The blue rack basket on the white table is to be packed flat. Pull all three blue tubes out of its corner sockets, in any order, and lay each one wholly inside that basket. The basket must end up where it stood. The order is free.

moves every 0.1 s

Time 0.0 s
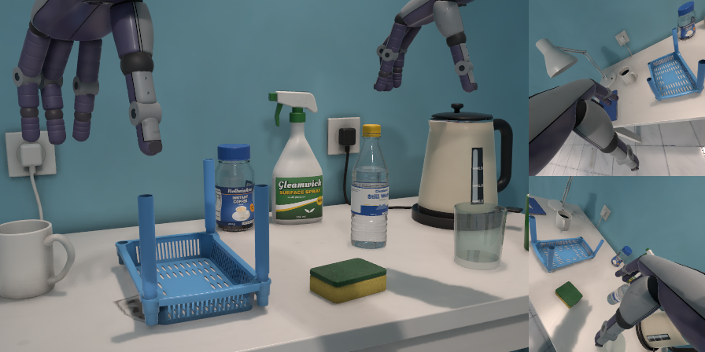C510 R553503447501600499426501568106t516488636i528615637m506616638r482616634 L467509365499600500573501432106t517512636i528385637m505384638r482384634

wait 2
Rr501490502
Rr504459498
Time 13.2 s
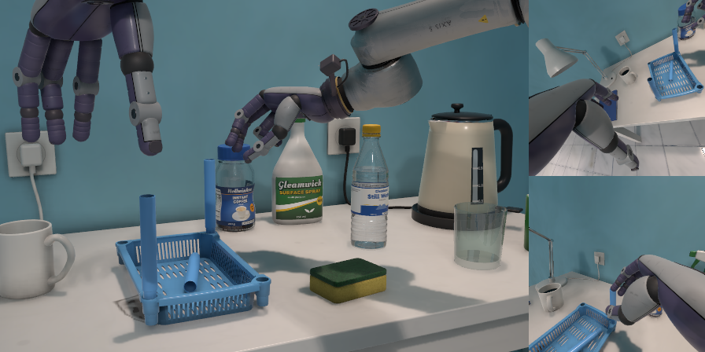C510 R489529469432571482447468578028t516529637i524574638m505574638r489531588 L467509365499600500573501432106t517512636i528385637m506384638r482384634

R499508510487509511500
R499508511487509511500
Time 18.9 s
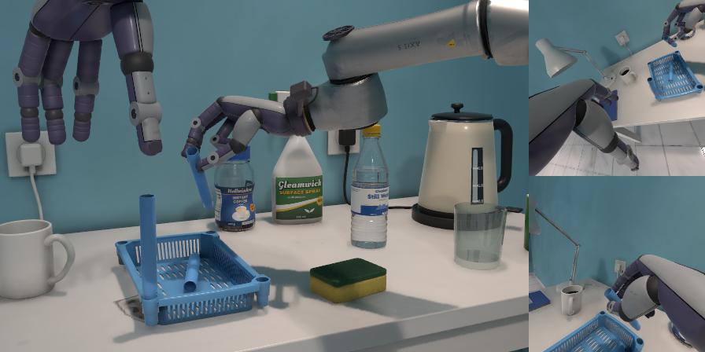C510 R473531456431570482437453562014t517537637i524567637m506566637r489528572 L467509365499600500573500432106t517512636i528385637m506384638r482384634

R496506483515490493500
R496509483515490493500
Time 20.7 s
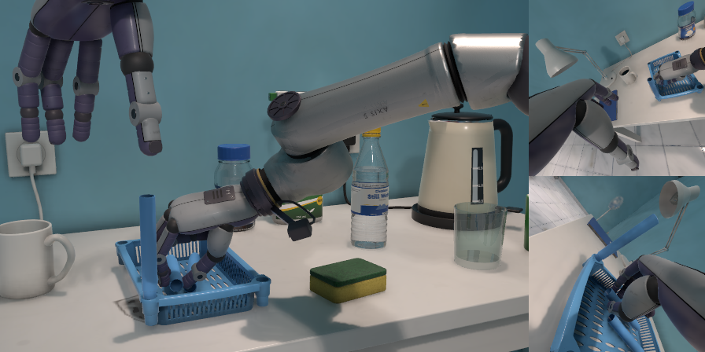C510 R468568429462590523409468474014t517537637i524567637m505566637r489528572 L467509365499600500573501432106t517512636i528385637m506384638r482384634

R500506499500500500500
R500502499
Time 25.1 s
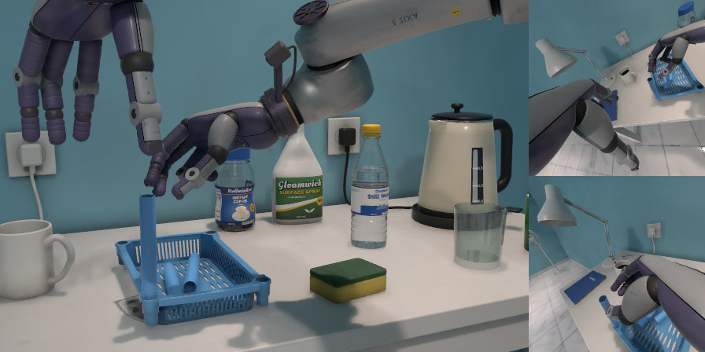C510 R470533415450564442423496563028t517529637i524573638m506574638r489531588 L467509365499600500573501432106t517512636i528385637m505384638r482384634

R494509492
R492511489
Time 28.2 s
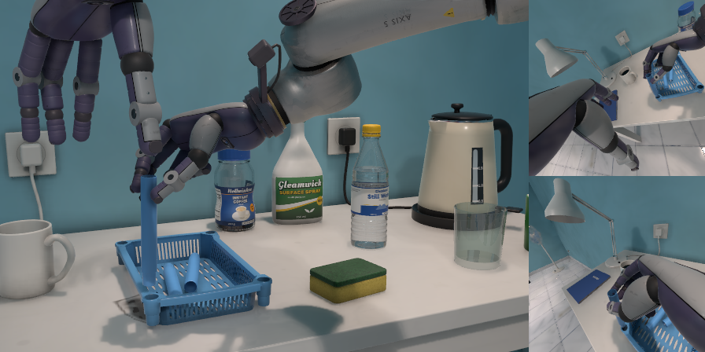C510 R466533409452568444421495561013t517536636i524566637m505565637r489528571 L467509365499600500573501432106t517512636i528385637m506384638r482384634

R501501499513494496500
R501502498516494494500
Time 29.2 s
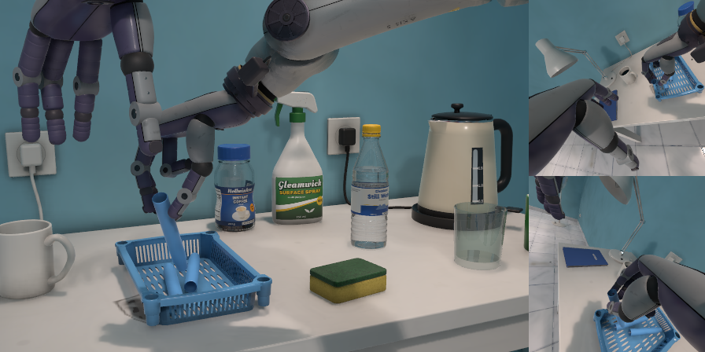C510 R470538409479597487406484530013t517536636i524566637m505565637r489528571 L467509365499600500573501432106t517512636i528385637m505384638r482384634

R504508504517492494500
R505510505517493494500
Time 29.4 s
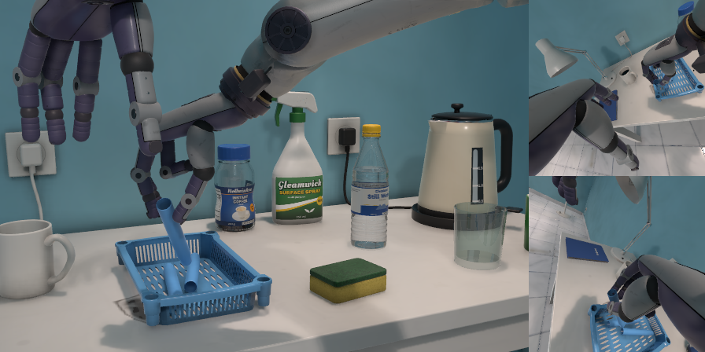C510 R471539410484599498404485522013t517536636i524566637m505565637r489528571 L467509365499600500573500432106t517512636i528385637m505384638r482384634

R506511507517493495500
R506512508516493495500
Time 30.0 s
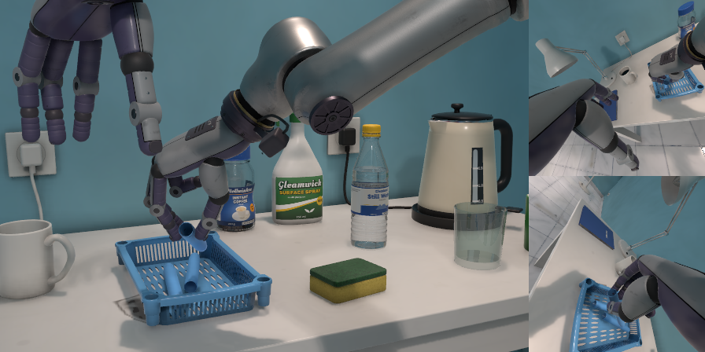C510 R475548418494594534400494501013t517536636i524566637m505565637r489528571 L467509365499600500573501432106t517512636i528385637m506384638r482384634

R507516512517492494500t499509497i500495499
R508517512516492495500
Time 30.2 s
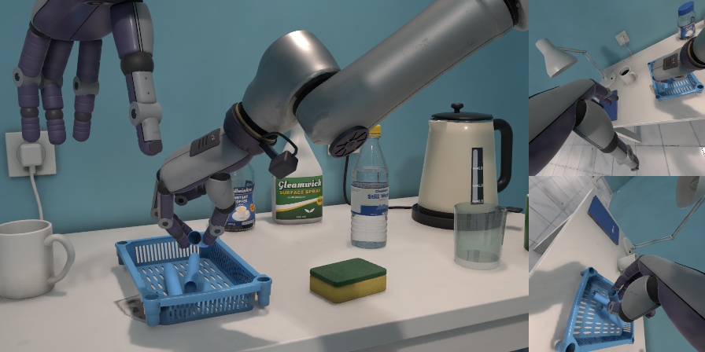C510 R477550420495590542400497495013t517536636i524566637m505565637r489528571 L467509365499600500573501432106t517512636i528385637m505384638r482384634

R508518512516492495500
R507522512515493495500
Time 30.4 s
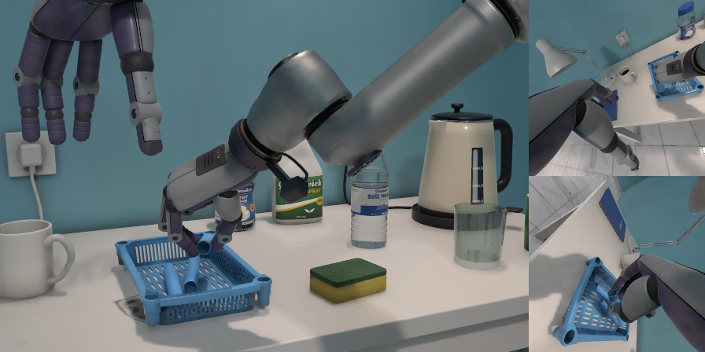C510 R479554423496585553401502489013t516536636i524566638m506565637r489528571 L467509365499600500573501432106t517512636i528385637m506384638r482384634

R505526510512494496500
R504527506507496497500
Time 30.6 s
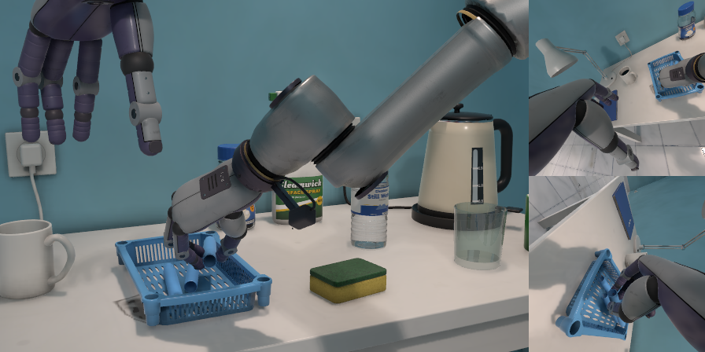C510 R480560426496577563402508484013t516536636i524566638m505565637r489528571 L467509365499600500573501432106t517512636i528385637m505384638r482384634

R501525502
R500519500
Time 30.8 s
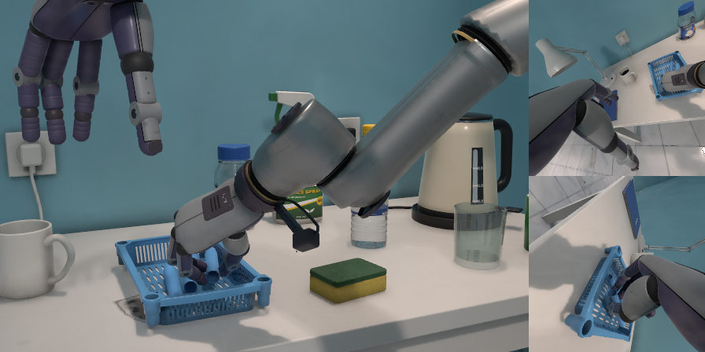C510 R481566427496576565402509483013t516536636i524566638m506565637r489528571 L467509365499600500573501432106t517512636i528385637m506384638r482384634

R500513500
R500507500
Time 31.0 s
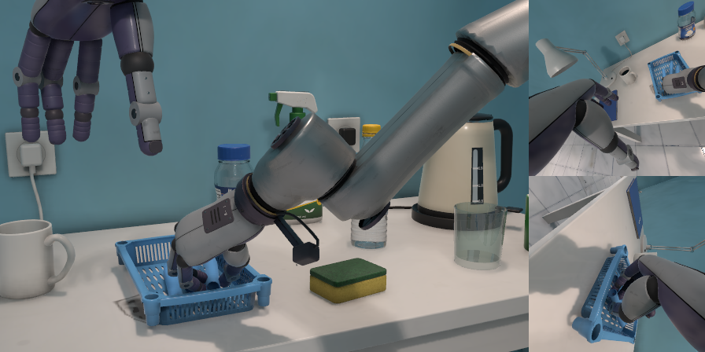C510 R481569427496576565402509483013t516536636i524566638m506565637r489528571 L467509365499600500573501432106t517512636i528385637m505384638r482384634

hold
hold
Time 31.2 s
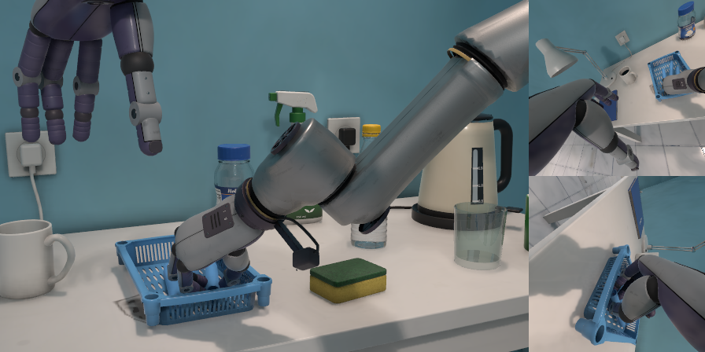C510 R481570427496576565402509483013t516536636i524566638m506565637r489528571 L467509365499600500573501432106t517512636i528385637m505384638r482384634

Rt501507498i500497499m500497499
Rt500502500i500499500m500499500
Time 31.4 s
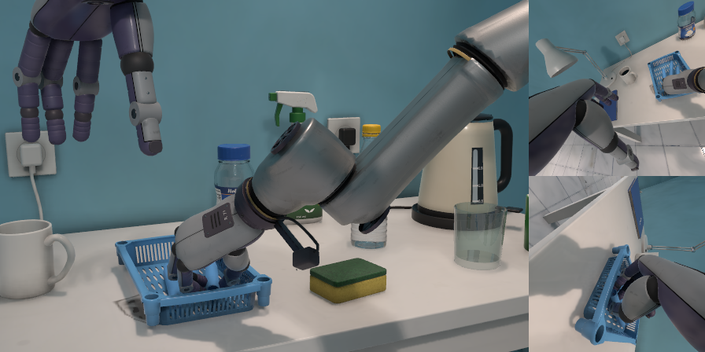C510 R481570427496576565402509483013t516536636i524566638m506565638r489528571 L467509365499600500573501432106t517512636i528385637m505384638r482384634

Rt500499500i500501500m500501500
Rt500499500i500501500m500501500
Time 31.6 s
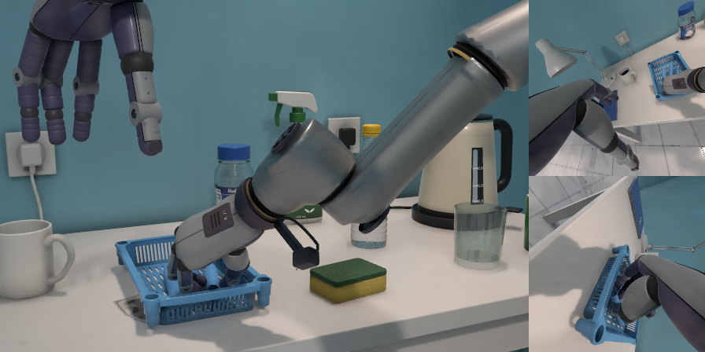C510 R481570427496576565402509483015t516535637i524567638m506566638r489528571 L467509365499600500573501432106t517512636i528385637m506384638r482384634

Rt500498500i500502500m500502500
Rt500498500i500502500m500503500
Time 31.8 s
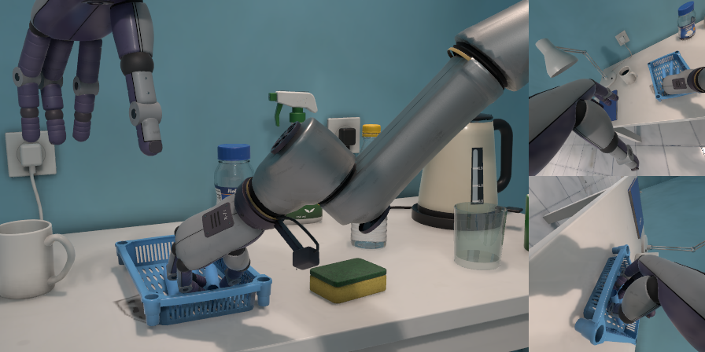C510 R481570427496576565402509483017t516534636i524568638m505567638r489528571 L467509365499600500573501432106t517512636i528385637m505384638r482384634

Rt500495500i501506500m500506500r500500503
Rt500496500m500506500r500501510
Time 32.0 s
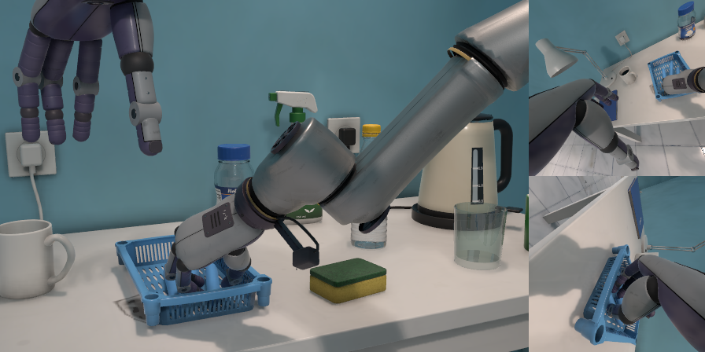C510 R481569427496576565402509483021t516532637i524570638m506569638r489528571 L467509365499600500573501432106t517512636i528385637m505384638r482384634

Rr500501511
Rt501499500r500502510
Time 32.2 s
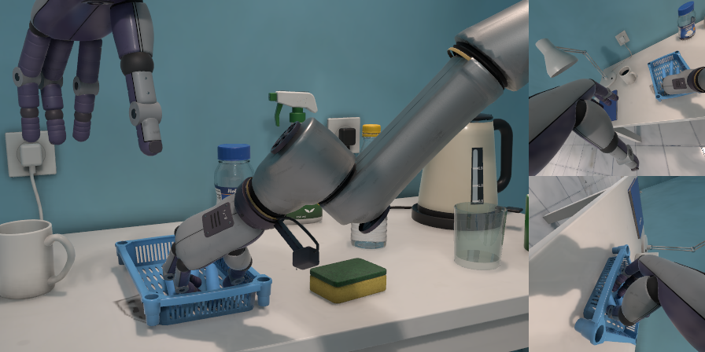C510 R481569427496576565402509483027t516530636i524573638m506573638r489528581 L467509365499600500573501432106t517512636i528385637m506384638r482384634

R500498500r500502508
R500491500
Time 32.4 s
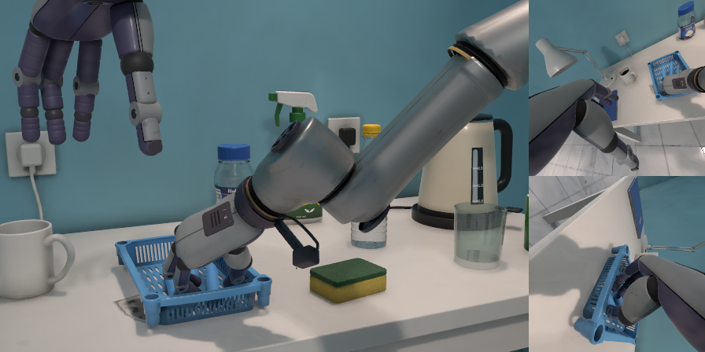C510 R481569427496576565402509483028t516530636i524573638m505573638r489529585 L467509365499600500573501432106t517512636i528385637m506384638r482384634

R500482500r500501503
R500474500
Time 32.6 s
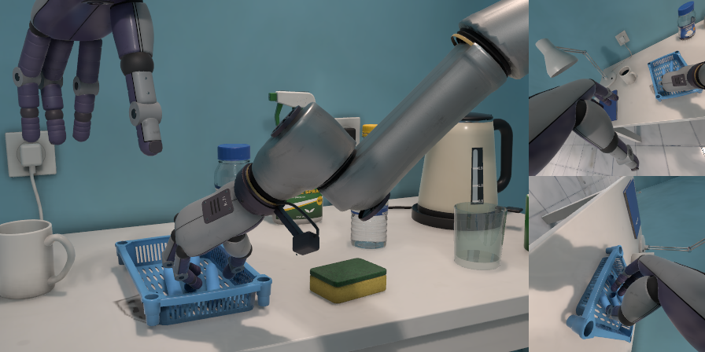C510 R481564427496576565402509483028t517530636i524573638m506573638r489530587 L467509365500600500573500432106t517512636i528385637m506384638r482384634

R501468499r500501501
R504462498
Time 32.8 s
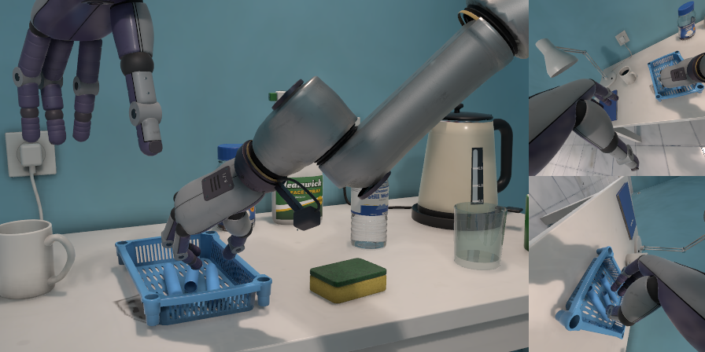C510 R481556427496576565402509483028t517529636i524573638m506574638r489531588 L467509365500600500573500432106t517512636i528385637m505384638r482384634

R507456497
R509454496
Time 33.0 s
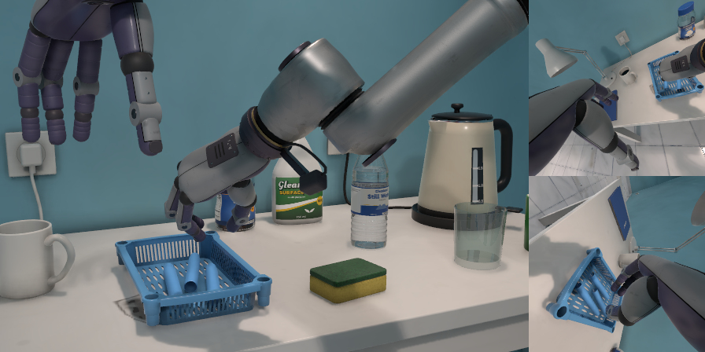C510 R483546426495576565402509483028t517529636i524574638m506574638r489531588 L467509365500600500573500432106t517512636i528385637m506384638r482384634

R510454495
R509456495
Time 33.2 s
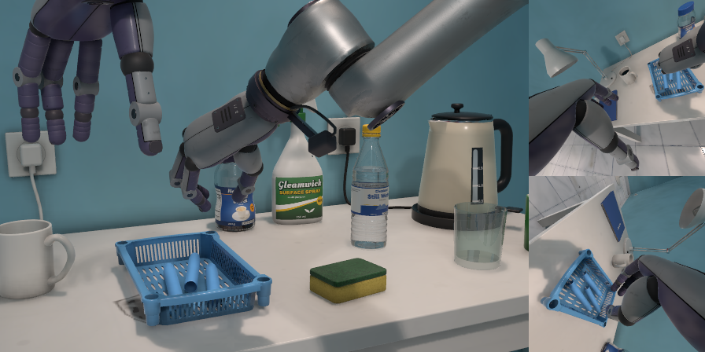C510 R484539425495576565402509483028t517529636i524574638m506574638r489531588 L467509365500600500573500432106t517512636i528385637m506384638r482384634

R508460496
R507468497
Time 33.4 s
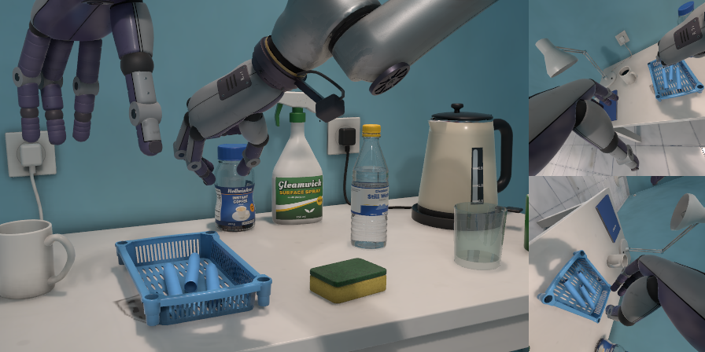C510 R486528425495576565402509483028t517529636i524573638m506574638r489531588 L467509365500600500573500432106t517512636i528385637m505384638r482384634

R505477498
R502488498
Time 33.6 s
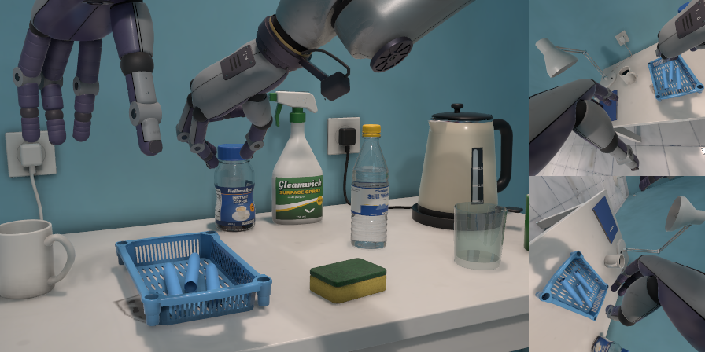C510 R487523424495576565402509483028t517529636i524573638m505574638r489531588 L467509365500600500573500432106t517512636i528385637m506384638r482384634

R501497500
hold
R500500500
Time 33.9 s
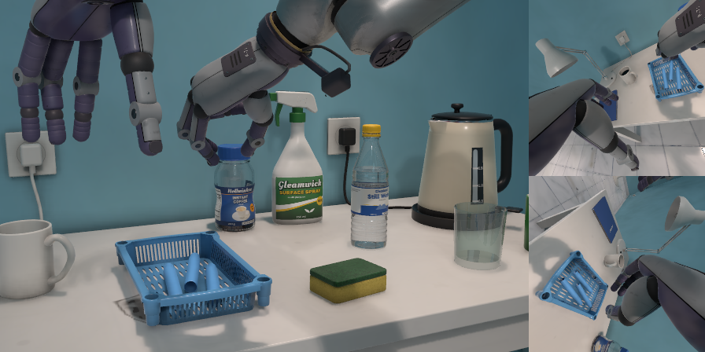C510 R487523424496576565402509483028t517529636i524574638m505574638r489531588 L467509365500600500573501432106t517512636i528385637m506384638r482384634

hold
R500500500
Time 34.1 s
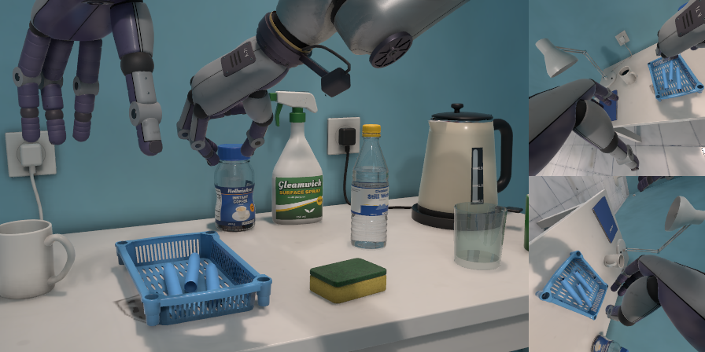C510 R487523424496576565402509483028t517529636i524574638m505574638r489531588 L467509365499600500573501432106t517512636i528385637m505384638r482384634

hold
hold
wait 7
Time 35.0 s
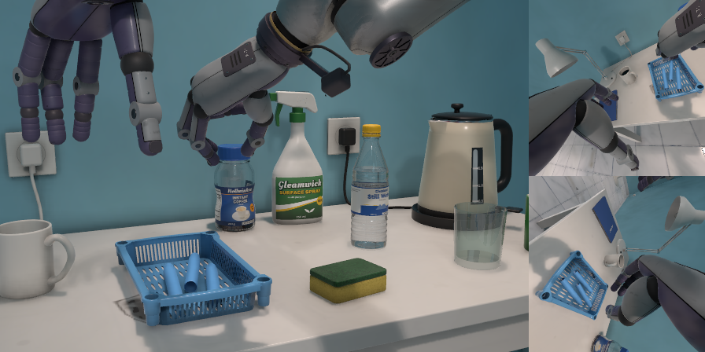C510 R487523424496576565402509483028t517529636i524573638m505574638r489531588 L467509365499600500573501432106t517512636i528385637m506384638r482384634

hold
hold
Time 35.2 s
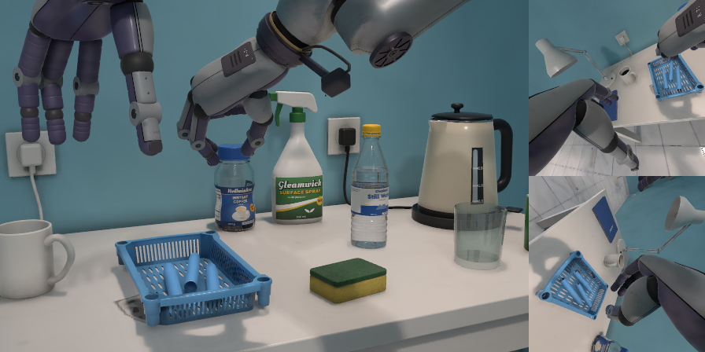C510 R487523424496576565402509483028t517529636i524573638m506574638r489531588 L467509365499600500573501432106t517512636i528385637m505384638r482384634

done
